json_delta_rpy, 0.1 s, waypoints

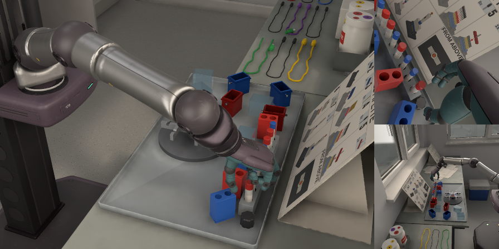R 729 -242 108, 0 0 -100, 81 58 0, 46, tips 15 16 124, 24 78 126, 6 78 125, -10 40 66, -21 39 59. Base. Camera 882 -968 778, -30 76 -58, 93 36 -1

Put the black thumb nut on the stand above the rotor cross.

{"arm": {"position": {"x": 5.5, "y": -8.6, "z": -50.0}, "rotation": {"roll": -0.2, "pitch": -0.2, "yaw": 0.1}, "grip": 0.49, "thumb": {"thumb_x": 0.1, "thumb_y": 0.1, "thumb_z": 0.0}, "index": {"index_x": 0.0, "index_y": -0.1, "index_z": 0.0}, "middle": {"middle_x": 0.0, "middle_y": -0.1, "middle_z": 0.0}, "ring": {"ring_x": -0.1, "ring_y": 0.2, "ring_z": -0.8}, "little": {"little_x": 0.3, "little_y": -0.1, "little_z": 0.0}}, "base": {"forward": 0.0, "left": 0.5, "turn_left": 0.0}}
